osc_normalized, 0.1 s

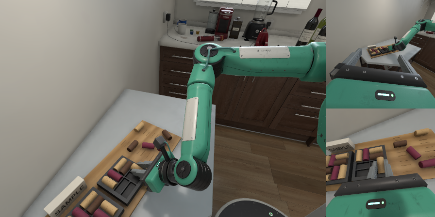R 649 11 50, 76 -28 -58, -35 -94 0, 20. L 408 422 295, 68 -72 -13, -73 -67 -12, 110. Base. Camera 542 306 554, 10 -77 -63, -99 -16 4

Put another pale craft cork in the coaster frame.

[0.005, 0.000, -0.006, 0.022, 0.061, 0.000, 0.77, 0.000, 0.000, 0.000, 0.000, 0.000, 0.000, -1.00, 0.000, 0.000, 0.000]
